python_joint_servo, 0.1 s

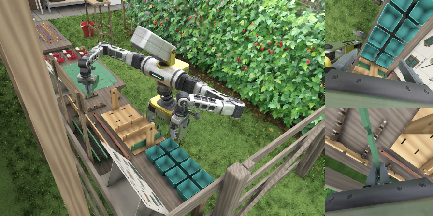R joints 109 81 -103 113 -85 94 -4, 368 -378 203, 0 0 -100, -58 82 0, 7. L joints 107 87 -88 132 104 -103 -38, 290 330 245, 0 0 -100, 100 10 0, 110. Torso joints 468. Base. Camera 1059 843 1105, -61 -50 -61, -66 75 4
right.servo_j([1.896, 1.416, -1.790, 1.973, -1.482, 1.644, -0.062])
right.gripper.move(0.007)
left.servo_j([1.865, 1.523, -1.534, 2.299, 1.808, -1.802, -0.669])
left.gripper.move(0.110)
torso.move(0.468)
base.move(0.000, 0.000, 0.000)

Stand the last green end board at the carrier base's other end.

right.servo_j([1.919, 1.413, -1.757, 2.017, -1.451, 1.687, 0.151])
right.gripper.move(0.000)
